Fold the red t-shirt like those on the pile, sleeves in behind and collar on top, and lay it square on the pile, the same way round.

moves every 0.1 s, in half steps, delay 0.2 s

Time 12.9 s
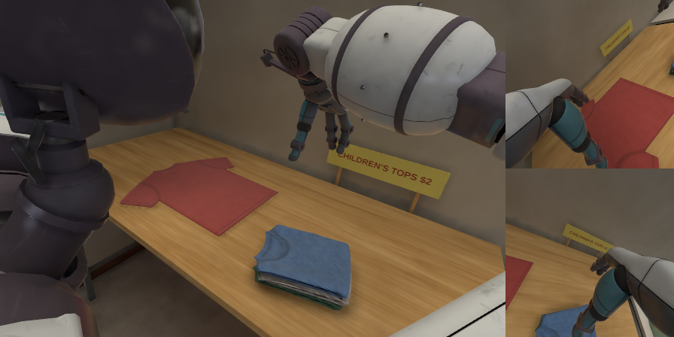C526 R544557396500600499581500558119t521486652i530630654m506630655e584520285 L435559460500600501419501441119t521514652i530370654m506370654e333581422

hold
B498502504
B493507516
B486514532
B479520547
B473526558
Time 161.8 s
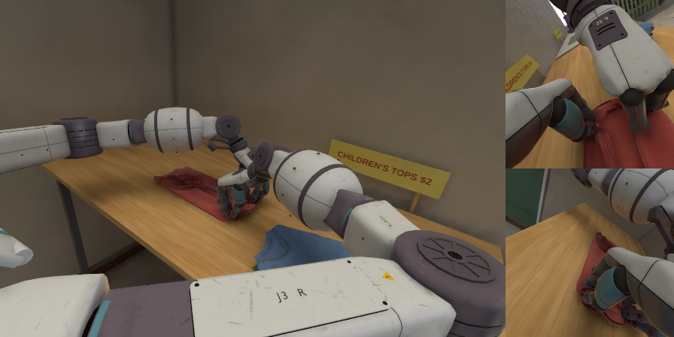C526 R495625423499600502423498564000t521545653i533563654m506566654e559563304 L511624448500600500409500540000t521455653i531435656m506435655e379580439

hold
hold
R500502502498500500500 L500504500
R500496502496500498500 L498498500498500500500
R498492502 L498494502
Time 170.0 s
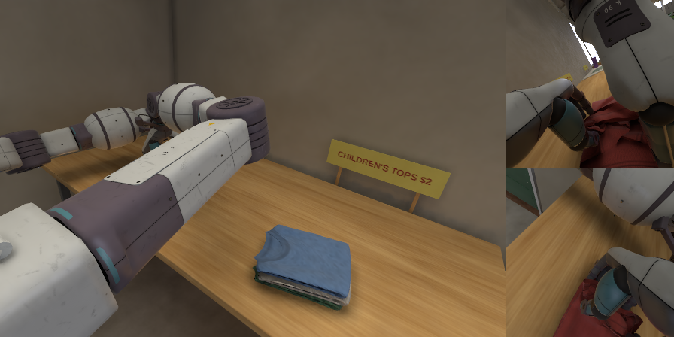C526 R431620466537589473431545557041t521528653i530589654m506588654e498544380 L452618490537589474417544534041t521473653i530411655m506411654e335595438

R502496498 L506496497
R504498498 L506496497
R504500498 L506498499
R504500498 L506498499
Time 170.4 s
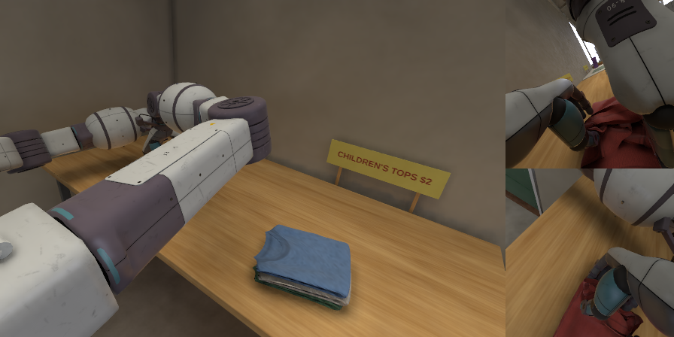C526 R432619466537589473431545557041t521528653i530589654m506588654e499544379 L453617489537589474417544534041t521473653i530411655m506411654e336595438

R502496500 L504496500
R498490502 L498490500
R494486503 L494486503
R492482505 L492482505
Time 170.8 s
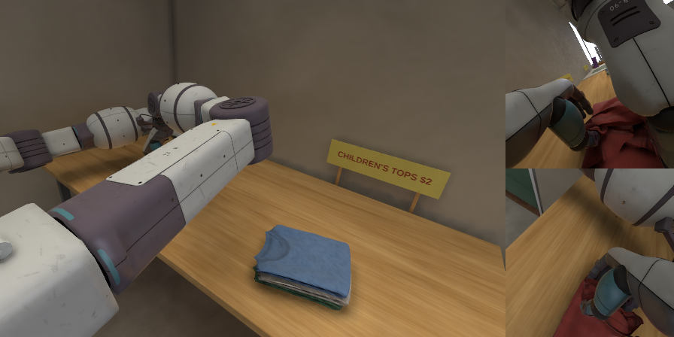C526 R432619465537589473431545557041t521528653i530589654m506588654e499544379 L454617489537589474417544534041t521473653i530411655m506411654e336595438

R491478507 L491478507
R489476507e486482503 L489476507
R487474507 L489474509
R487470509502500498500 L489472509
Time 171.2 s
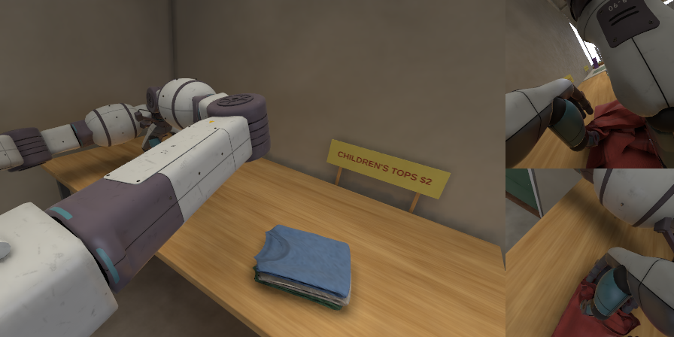C526 R431615466537589473431545557041t521528653i530589654m506588654e498542380 L453613490537589474417544534041t521473653i530411655m506411654e336594438

R487468509 L487468509
R487466509500500500500 L485466510e494478505
R489474507 L489472507
hold
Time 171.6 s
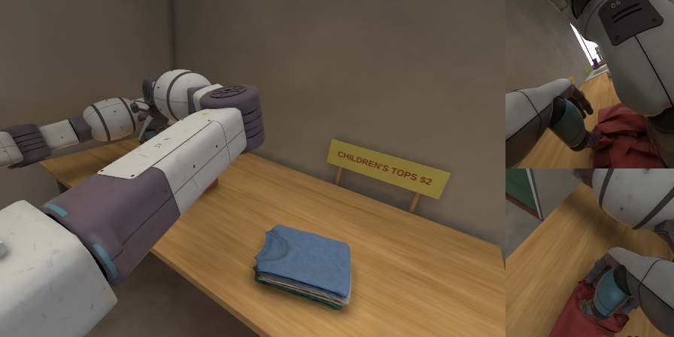C526 R428609468537589474432546557041t521528653i530589654m506588654e494539381 L450607492537589474417544534041t521473653i530411655m506411654e335591439

hold
L502502502
hold
hold
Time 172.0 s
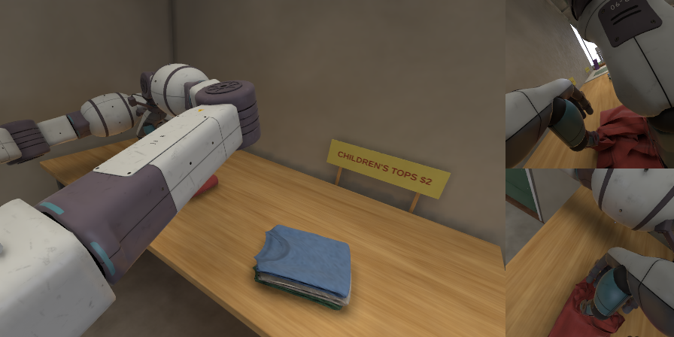C526 R427606469537589474432545557041t521528653i530589654m506588654e493537381 L449603493537589474417544534041t521473653i530411655m506411654e335589440

R506496495500502502500t500497500i500502500m500503500 L498496500502502502500t500502500i500498500m500498500
R513494493502506504500t500494500i500506500m500506500 L496494500505502506500t500505500i500496500m500495500
R521492490505508506500t500491500i500509500m500509500 L496490500507504509500i500496500m500496500
R525492487505508508500m500507500 L494488501509504511500
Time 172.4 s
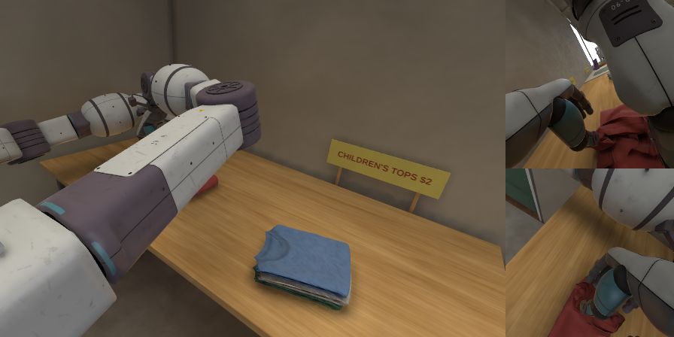C526 R427606469537589473432545557042t521527653i530589654m506589654e493537381 L448603493537589474417544534041t521473653i530411655m506411654e335588440

R529490485505510510500e550492473 L494488499511504511500
R532490483507512511500t500498500 L492488499513506513500
R534490483507512511500 L490486499513506513500
R536492482507514511500 L492484499514506515500
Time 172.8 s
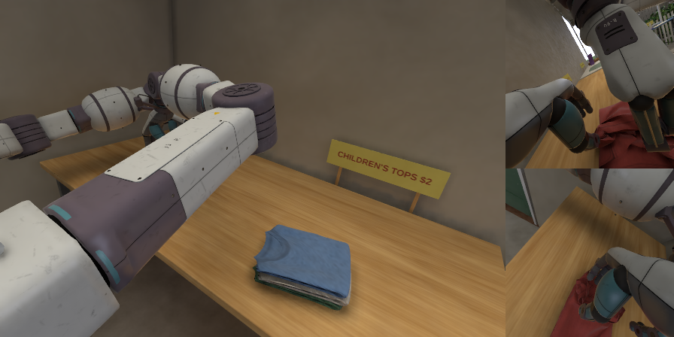C526 R432604466530592475434539563059t521519653i530598654m506598654e502536376 L447601493529593479415535539050t521477653i530407655m506407655e335584441

R539492484509516511500 L492484499514506517500
R541492484509516511500e560500456 L492486497514508517500
R542494482509516511500e556498454 L492488497512508517500
R543496484511518511500e554496452 L493490495512506517500
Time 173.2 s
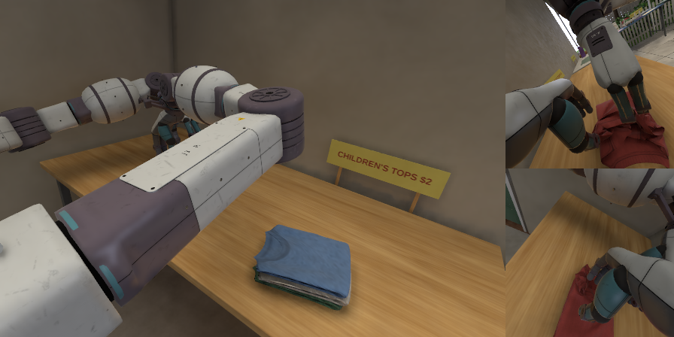C526 R439602463520595478438530573060t521518653i530598654m506598654e514536368 L444598493518598488414522546050t521477653i530407655m506407655e336578442

R541500486511518509500 L495490494512504517500
R541500488511518509500 L495492492510504517500
R539500490511520507500 L495490492510506515500e506470503
R539502490511520507500 L495494492510506515500
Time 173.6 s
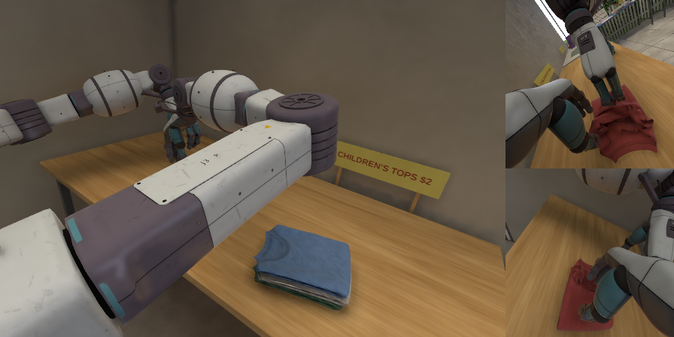C526 R448602459511598484446519582060t521518653i530598654m506598654e526536358 L442596493506600497414507551050t521477653i530407655m506407655e337573443

R535502492511518505500 L493492493510504515500
R536504496509518505500 L495496492507502513500
R532506499508516503500e521494472 L495496494507502511500
R530506499508516503500 L495498494507502511500
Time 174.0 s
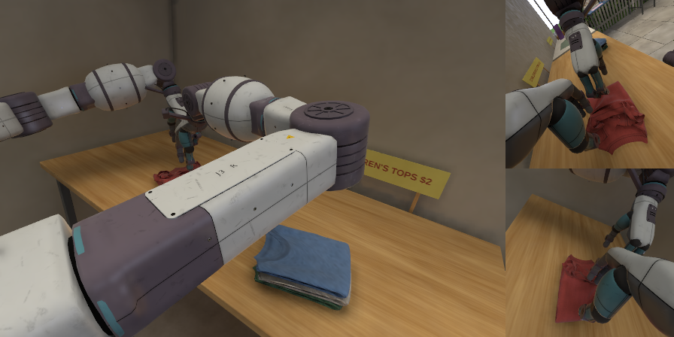C526 R456602457504600491458510590060t521518653i530598654m506598654e534536349 L441595491495600504416493554050t521477653i530407655m506407655e339568443

R526504499508514503500 L497498492505502510500
R522508498506512501500 L497500492505500508500
R518506500504510502500 L498498496505500506500
R514504501504508502500 L498498496503500506500
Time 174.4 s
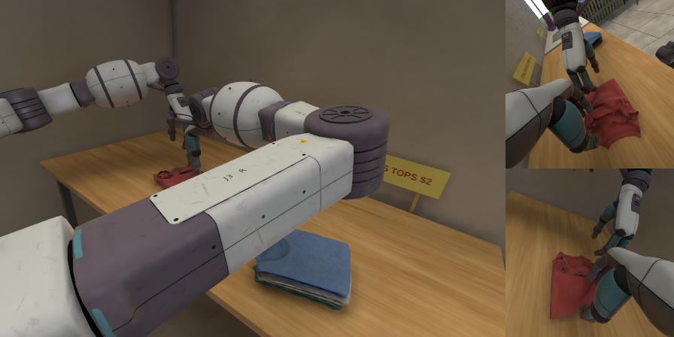C526 R462603457501600497469503595060t521518653i530598654m506598654e538536343 L439594490487599509418484554050t521477653i530407655m506407655e339565443

R508502501
R502500500500502500500
hold
hold
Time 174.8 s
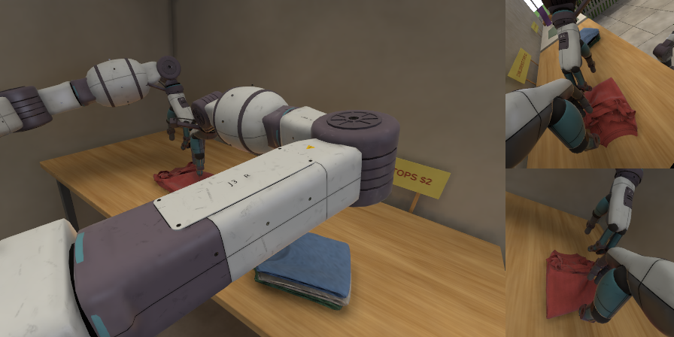C526 R465604457500600500475500597060t521518653i530598654m506598654e540537341 L439594489483598511418479554050t521477653i530407655m506407655e339564443

R502502502504494500500t500502500i500499500m500498500 L504504502502498502500t500501500i500499500m500499500
R506502501508488501500t500506500i500495500m500495500 L509506505502496504500t500505500i500495500m500495500
R508504501510486503500t500509500i500492500m500492500 L513506507503494506500
R508506501511482505500t500511500i500489500m500490500 L515508507503492506500
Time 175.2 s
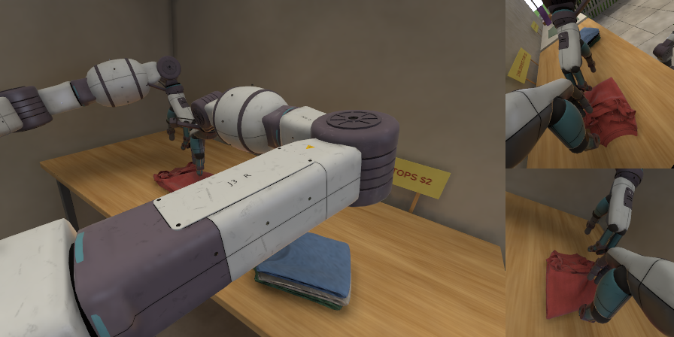C526 R465604458500600501473499596059t521518653i530598654m506598654e540537341 L439594490482598512418479553050t521477653i530407655m506407655e340564443

R508510501513480505500t500510500i500489500m500489500e516524482 L515510507505492506500
R510510503513478505500t500509500i500489500m500489500 L515510509505492508500
R508510503513476507500t500509500i500489500m500489500 L519512506505490508500
R510510503513476509500t500509500i500489500m500490500 L523510506505488508500
